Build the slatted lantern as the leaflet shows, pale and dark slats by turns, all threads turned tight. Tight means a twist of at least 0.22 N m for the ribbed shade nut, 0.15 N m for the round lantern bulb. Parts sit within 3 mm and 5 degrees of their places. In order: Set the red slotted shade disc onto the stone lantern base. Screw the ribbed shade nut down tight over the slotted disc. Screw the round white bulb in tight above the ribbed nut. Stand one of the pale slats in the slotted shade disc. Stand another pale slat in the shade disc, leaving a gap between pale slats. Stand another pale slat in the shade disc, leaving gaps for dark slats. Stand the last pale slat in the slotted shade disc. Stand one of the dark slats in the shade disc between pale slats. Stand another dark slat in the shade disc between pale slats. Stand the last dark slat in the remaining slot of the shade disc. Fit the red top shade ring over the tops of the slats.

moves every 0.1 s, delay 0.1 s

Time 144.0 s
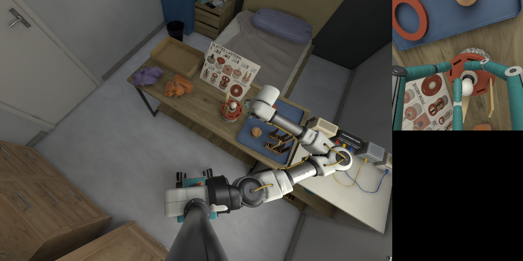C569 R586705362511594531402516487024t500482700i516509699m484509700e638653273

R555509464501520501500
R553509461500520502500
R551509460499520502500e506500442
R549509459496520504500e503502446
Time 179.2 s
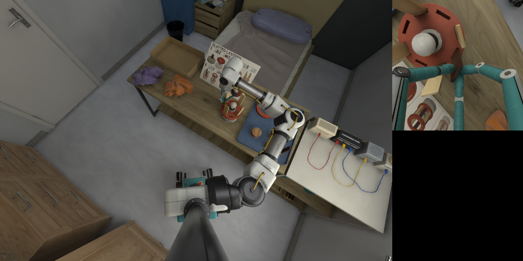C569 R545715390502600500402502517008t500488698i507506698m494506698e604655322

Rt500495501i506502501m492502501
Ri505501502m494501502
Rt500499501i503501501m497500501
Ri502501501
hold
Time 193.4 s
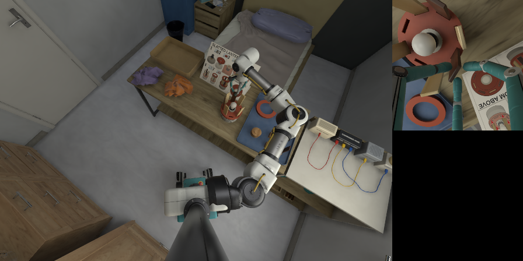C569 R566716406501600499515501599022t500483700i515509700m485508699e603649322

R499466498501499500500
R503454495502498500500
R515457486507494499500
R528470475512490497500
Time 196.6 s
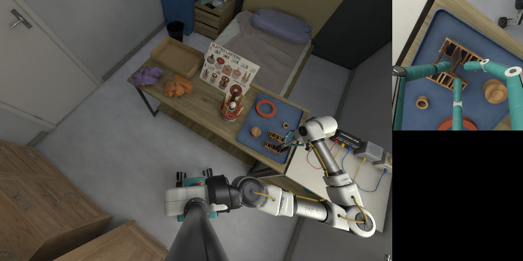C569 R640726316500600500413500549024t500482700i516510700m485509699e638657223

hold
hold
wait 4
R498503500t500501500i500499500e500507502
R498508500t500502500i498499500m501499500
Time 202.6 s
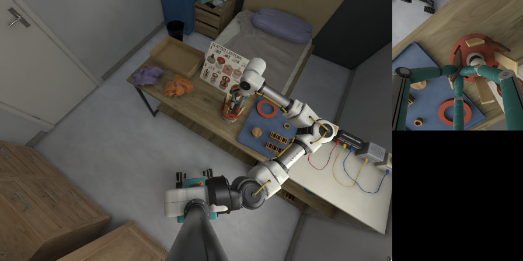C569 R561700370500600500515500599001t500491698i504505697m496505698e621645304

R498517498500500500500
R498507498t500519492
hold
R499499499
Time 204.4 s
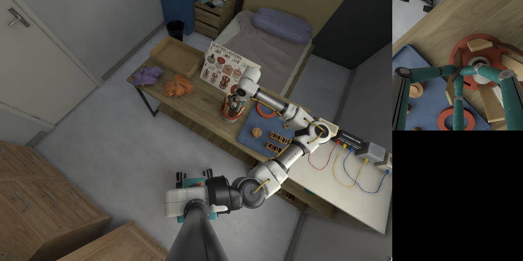C569 R561712371500600499517501599001t500491698i504505697m496505698e622650304

R499505496
R499505497
R499505498
R499499499
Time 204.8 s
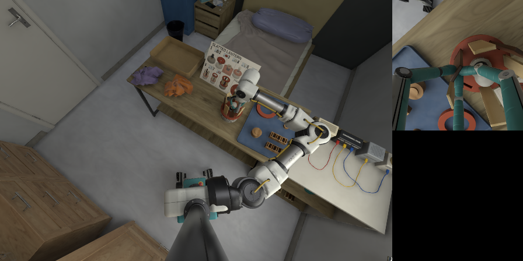C569 R561714370500600500517500599001t500491698i504505697m496505698e622651303

hold
hold
hold
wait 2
R499499498t500519492i480486489m521485488
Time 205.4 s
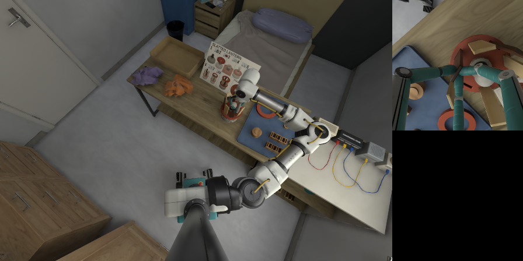C569 R561714370500600499517501599001t500491698i504505697m496505698e622651303

Rt500509497i490493496m510493496
Rt500499500i500500501m500500501
Ri501500500m499500500
Rt500499500i501501500m499501500
Rt500499500i501501499m499501499
Rt500497499i502501499m498501499
Rt500494500i506502500m493502500
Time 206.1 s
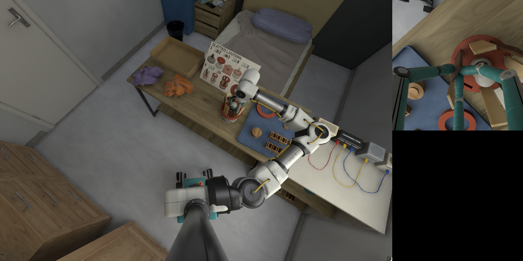C569 R561714370500600499517501599008t500488698i507506697m494507698e622651303

Rt500495501i507502501m493502501
Ri506501502m494502502
Rt500500501m497501501
hold
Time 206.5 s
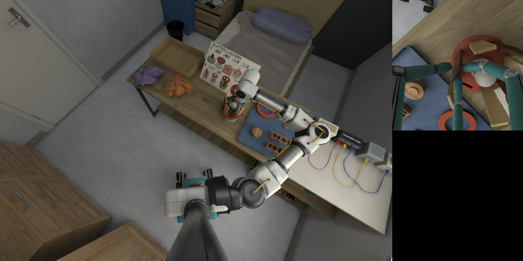C569 R561714370500600499517501599021t500483700i515508699m486509699e622651303

Rm499500500
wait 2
R499492499
R499483499t500499500i501501500m499500500
R500466499501499500500
R504454497502498500500t500499500
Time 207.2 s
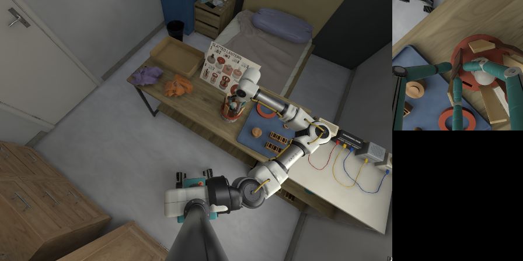C569 R561710370500600499517501599023t500482700i515509699m485509699e622650303

R519457493507494498500
R535471487511489497500
R546488483514485494500
R549499481515483493500
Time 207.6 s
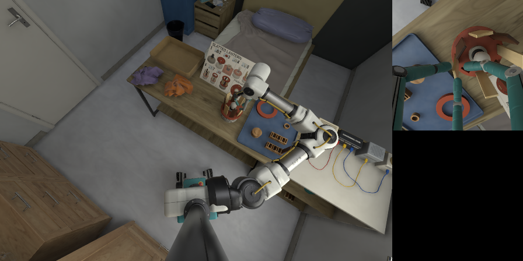C569 R571699368503599510506490599023t500482700i516509699m485509699e629648294

R548505480515482490500
R548508479514482489500
R550509475511482487500
R552510472507481486500
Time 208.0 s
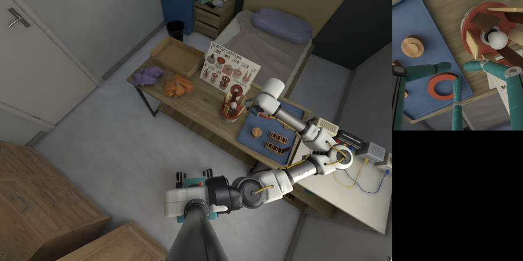C569 R587701363510596527484474595023t500482700i516509699m485509699e637651274

R556510469502481486500
R558510466498480486500
R559510462495480487500e507505437
R558510459493480488500
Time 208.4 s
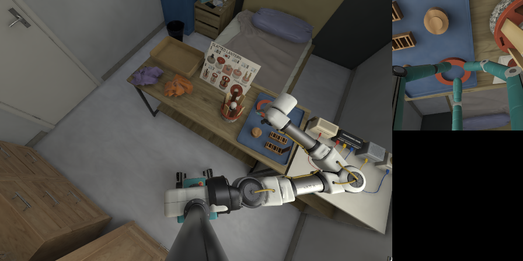C569 R604704354517593531462477590023t500482700i516509699m485509699e641653258

R556510456491480489500
R554510455490480490500
R549509455487480493500
R545508457485481498500e495502460
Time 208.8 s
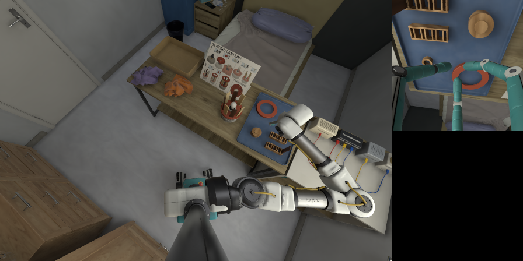C569 R626709338522594526438493578023t500482700i516509699m485509699e640653234

R540507458484482503500e495503468
R537508459484482506500
R535508459485482508500
R532512459485482510500
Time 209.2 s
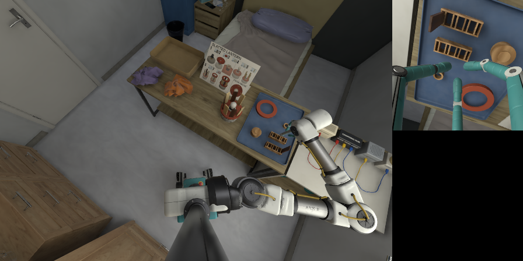C569 R638713325513598512423502564023t500482700i516509699m485509699e639655225

R529518461488484510500
R525525464490487510500e495502483
R517526473494492506500
R509522484497496503500
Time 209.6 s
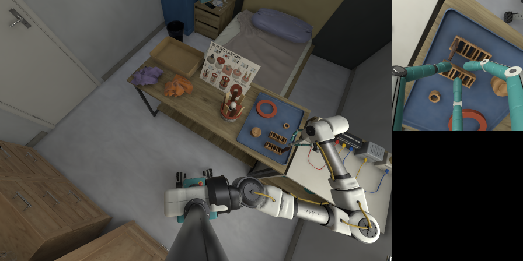C569 R647719311501600501414500550023t500482700i516509699m485509699e637654219

R502513494499498501500
hold
hold
hold
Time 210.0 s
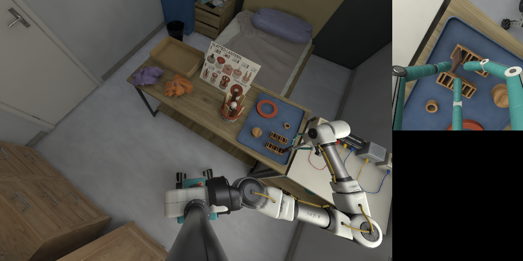C569 R648722309500600500413500549023t500482700i516509699m485509699e637653217

hold
R498503500e501494502
R498509501t500501500e501494502
R498516501t500505498i494496498m506496498e501495502
R498520500t500502500i498499500m502499500e501499503
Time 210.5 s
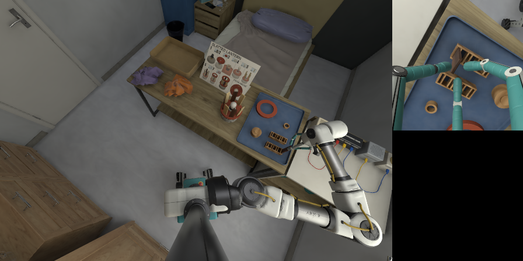C569 R647726310500600500413500549020t500484699i514508699m486508699e637653218

R499518500t500504499i494497498m506497498e501501503
R499514500t500499501i502501501m498501501
R499508499
hold
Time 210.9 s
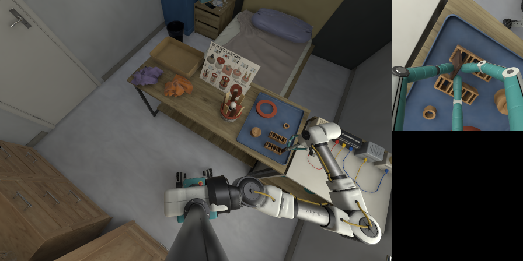C569 R647733311500600500413500549017t500485699i513507699m487507699e637654219

hold
Rt500503500i498499500m502499500
Rt500505500i496498500m504498500
Rt500505500i496498500m504498500
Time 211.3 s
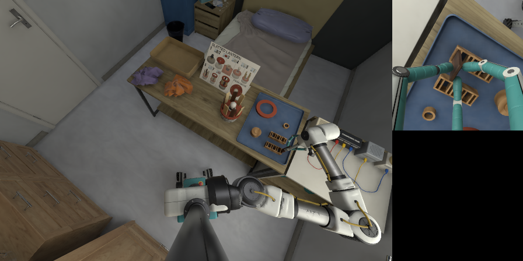C569 R647733311500600500413500549014t500488699i512507699m488507699e637654219

Rt500503500i496498500m504498500
Rt500506498i493496497m507496497
Rt500517493i480488490m520488490
Rt500526488i472482484m528482484
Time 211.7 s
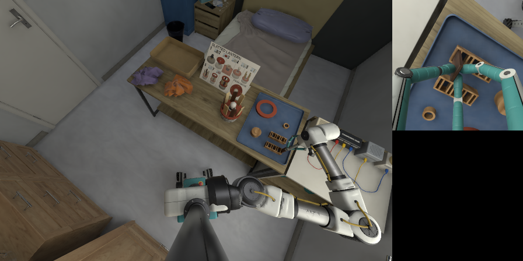C569 R647733311500600500413500549003t500491699i505505697m495505697e637654219

Rt500523489i479484488m521484488
Rt500523490i479483489m522483488
Rt500524489i477481487m524481486
Rt500526488i475480485m526479484
Rm525479485
Rt500525489i476479486
R499495500
R499489500
R499476500i477479486m524479486
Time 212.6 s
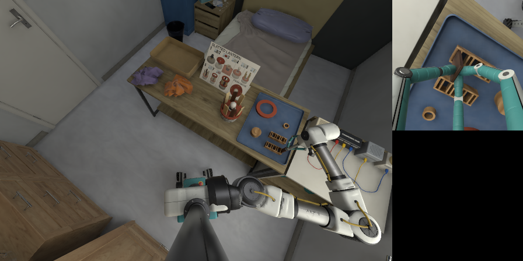C569 R647732311500600500413500549001t500491698i504504697m496504697e637653219

R499461500
R496449504501500497500t500525489i479480486m522479486e501501503
R492443511504498494500e502503508
R485449524507497489500i480480487m521479487
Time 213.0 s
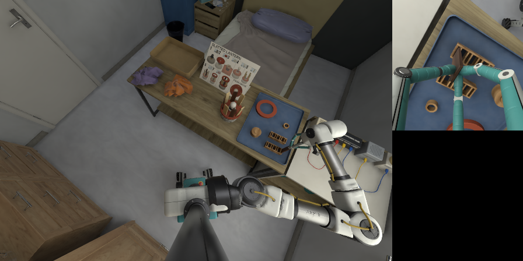C569 R647720312501600501413501549000t500491698i504504697m496504697e637653219

R478462538511495485500
R471477548514494483500t500526489i479479487m522479486
R466487554516493483500
R462492556516493486500e506501530
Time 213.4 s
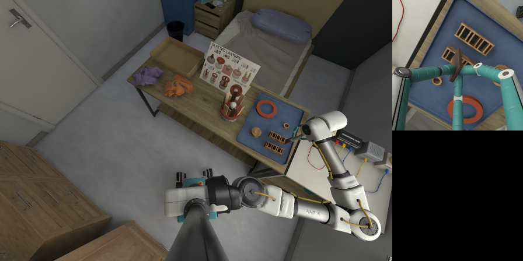C569 R641708325517597514411509545000t500491698i504504697m496503697e639653226

R459493556514493490500
R456493556511492495500i480479487m521479486
R455493555507492499500
R453492553504492501500i481479488m520478487
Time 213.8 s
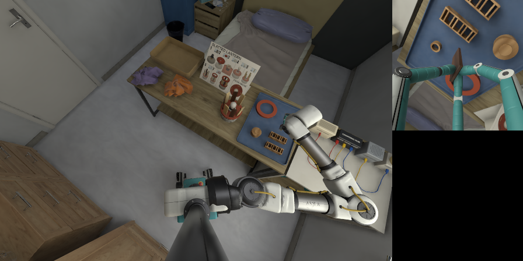C569 R629705345526592530409513539000t500491698i504503697m496503697e641653240

R451492551503492503500
R449492549501492504500
R447491548499492505500
R447491546493492507500i482479488m519479487
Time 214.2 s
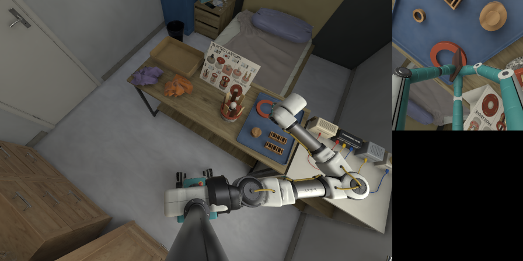C569 R615704360521592534406510532000t500490698i504503697m496503697e641653255

R448491544487493509500i483479489m518479488e482495575
R450491541483493510500
R450491538480493509500
R452498534480493508500
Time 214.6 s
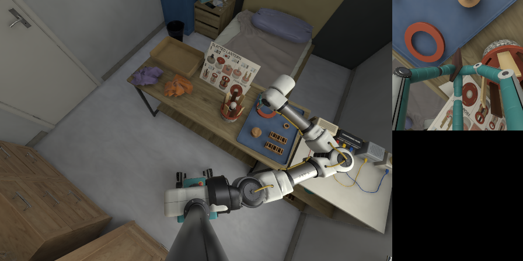C569 R595701376508597521402504522000t500490698i504503697m496503697e632651286

R454507530482495506500i484479489m517478488
R463516522487496505500
R477519512492498502500
R490516504497499501500
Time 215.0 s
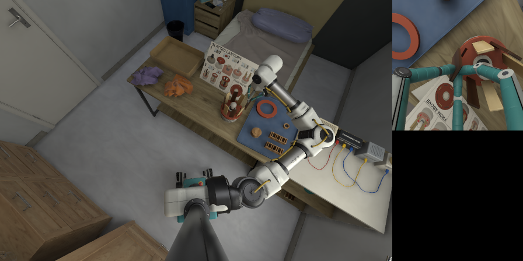C569 R582704383501600503401501516000t500490698i504503697m496503697e623650302

hold
R499503499t500527488i485479490m516478489
hold
hold
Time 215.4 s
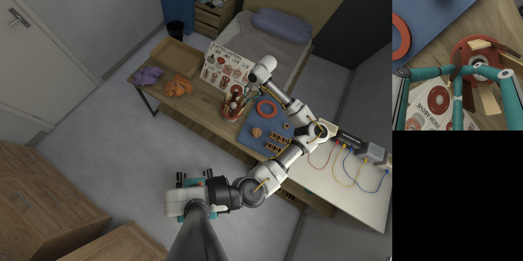C569 R579708385500600500401500515000t500490698i504503697m496503697e622651304

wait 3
R499498498t500528488i486479490m515478489
hold
hold
R498499498i487479490m514478489
R497501498
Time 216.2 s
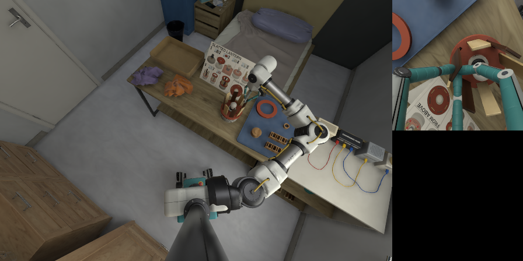C569 R579708385500600500401500515001t500490698i504502697m496502697e622651304

R496503498499500501500
R495504498
R496505499
R497505499
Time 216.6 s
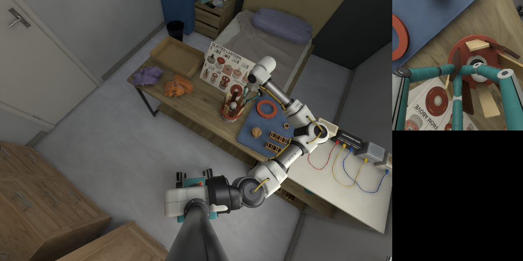C569 R578710384499600499401499515001t500490698i504502697m496502697e621652304

R499506499
R499506498
R501506498
R502505498
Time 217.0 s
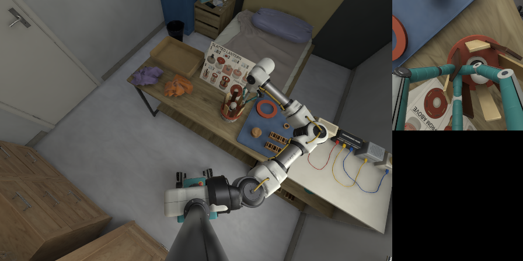C569 R578712384499600499401499515001t500490698i504502697m496502697e622653304

R503504498
R504504498
R503505498
R501506498
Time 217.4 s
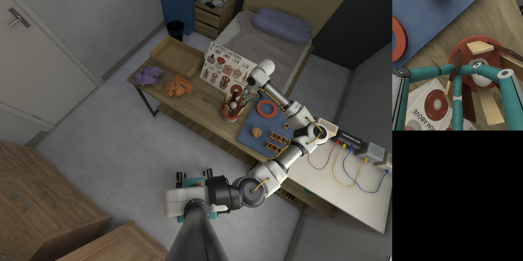C569 R579714384499600499401499515001t500489698i504502697m496502697e622653303

Rt500529487i488478490m514478490
R499499499
hold
hold
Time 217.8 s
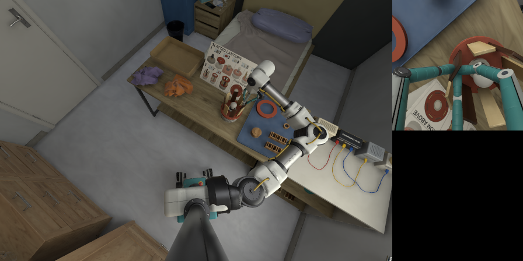C569 R580715384499600499401499515001t500489698i504502697m496502697e622654303

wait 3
Rt500527488i485485492m516485491
Rt500513496i495491497m506491497
Rt500499500i500499500m500499500
Ri501500500m499500500
R499499498t500499500i502501500m499501500
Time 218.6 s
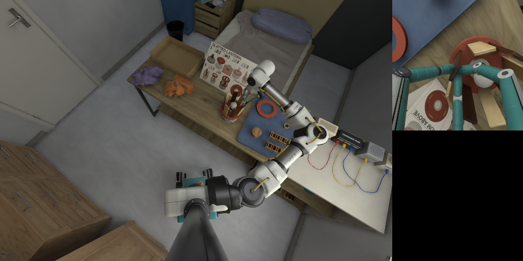C569 R580714384499600499401499515004t500487699i505503698m495503698e622654303

Rt500499500m498501500
Rt500497500i503501500m497501500
R499498499t500496500i503501500m497501500
Rt500498500i504502500m497502500
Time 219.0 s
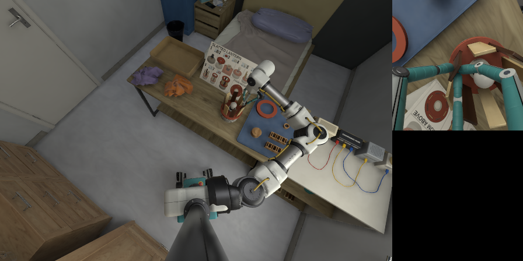C569 R580715384499600499401499515008t500485699i507504698m493504698e622654303

Ri504503501m495503501
Ri504503501m495503501
Ri504502501m496502501
hold
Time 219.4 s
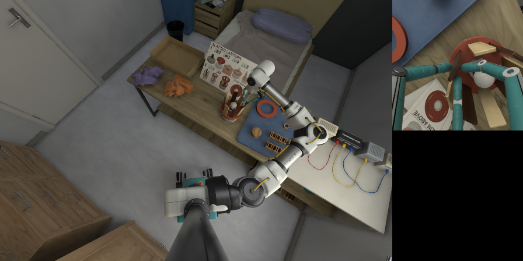C569 R580714384499600499401499515019t500483699i513508698m487508699e622654303

hold
R499492499t500499501i501501501
R499484499t500496501i504502501m496502501
R499468499501501500500t500491500i508505500m491505500
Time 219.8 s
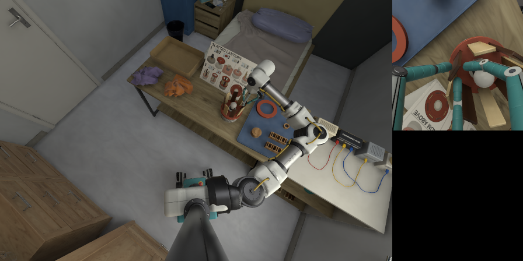C569 R580713384499600499401499515023t500482700i516509700m485509699e622653303

R502457498504500499500t500486500i512507500m487507500
R513462499510500497500t500484500i514508500m486508500
R526479500516500495500t500484500i515509500m486509500
R535498502520501493500t500484500i515509500m485509500
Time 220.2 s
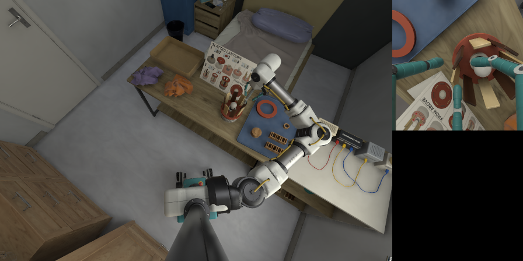C569 R584702385502600508401501515062t500462700i532519700m468518699e625651300

R536511502522500492500t500484500i515509500m485509500
R535518503522500490500t500484500i515508500m485509500
R535521503521500490500t500484500i515508500m485508500
R541524505517500491500t500483500i514508500m485508500
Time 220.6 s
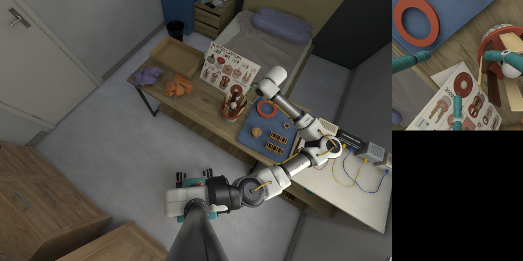C569 R596706388512594532402507516108t500440700i552530700m448530700e633654286

R549528507511500492500t500483500i514509500m485508500
R555532510505501494500t500484500i514509500m486509500
R557533512501501496500t500484500i515509500m486509500
R555534512496501499500t500484500i515508500m486508500
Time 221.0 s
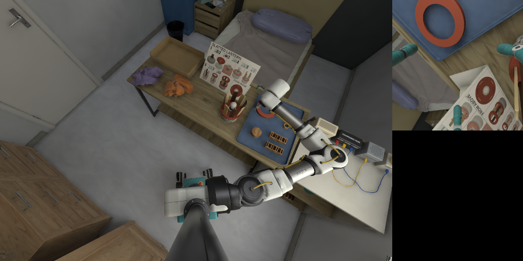C569 R614716392519590540402512518154t500417700i572542700m428542700e636657278

R552533512491501501500t500487500i512506500m488506500e496502511
R545531511485501505500
R538528511482500508500i502501500
R530528510480500510500
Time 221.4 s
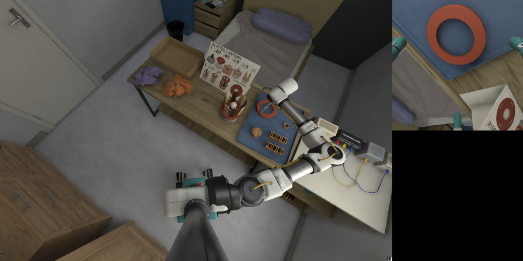C569 R630728395515595527402510517175t500404700i584548700m416548700e633657284

R526531508480500511500
R520535507481500510500
R516538505484500509500
R509533503490500506500
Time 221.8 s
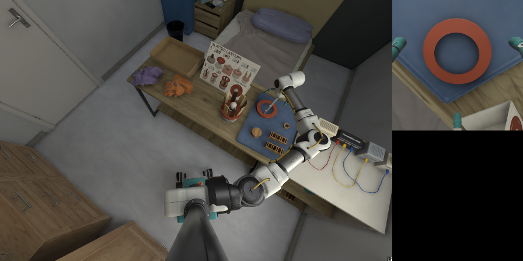C569 R637740397502600505401501515175t500404700i584548700m416548700e623660301

R504524500
R500513498
R499505498500500499500
hold
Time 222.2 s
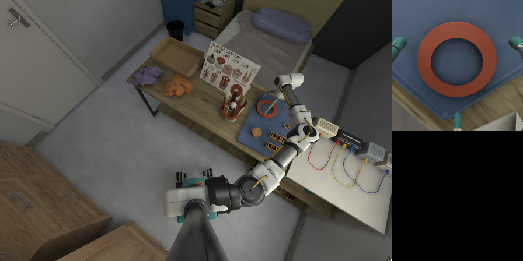C569 R638747397499600501401499515175t500404700i584548700m416548700e620662305

R499499499
hold
hold
hold
R498505500t500501500i499500500m501500500
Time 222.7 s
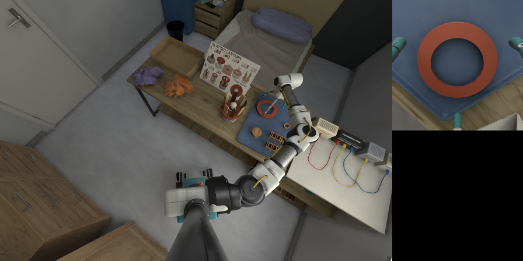C569 R638747397500600500401500515175t500404700i584548700m416548700e619663306

R498513501t500507502i491495503m509495503
R498524501t500502500i498499500m502499500
R498529501t500504501i494497502m506497502
R499526499t500514503i482490504m518490504
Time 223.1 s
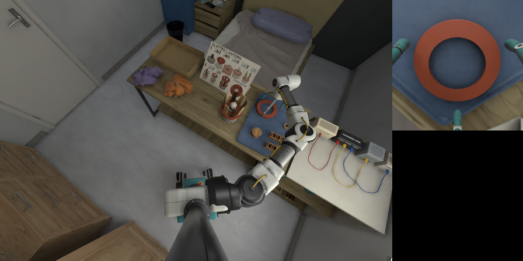C569 R638753398500600500401500515170t500408701i579545701m421545701e618665307

R498520499t500499500i501500500m500500499
R499511498t500502500i496498501m504498501
Rt500504501i494497502m506497502
Rt500507501i491495501m509495502
